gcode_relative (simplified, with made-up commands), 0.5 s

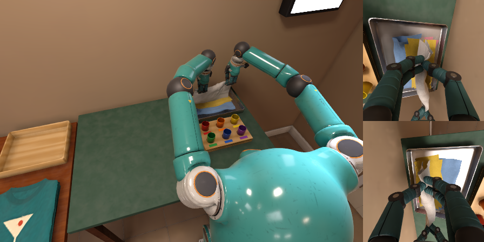R 689 -120 1003, 26 3 -96, -96 -9 -27, 0, tips 0 -3 145, 12 8 147, -12 8 146. L 663 51 993, 24 2 -97, 97 7 24, 0, tips 0 6 144, 12 -6 146, -12 -6 145. Base. Camera -143 316 1685, 65 -12 -75, -20 -98 -1

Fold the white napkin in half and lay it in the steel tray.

T1 G91 G1 X-8.0 Y-0.8 Z-7.1
T2 G91 G1 X-1.0 Y0.0 Z-10.2 A0.0 B0.0 C0.0 S0.3
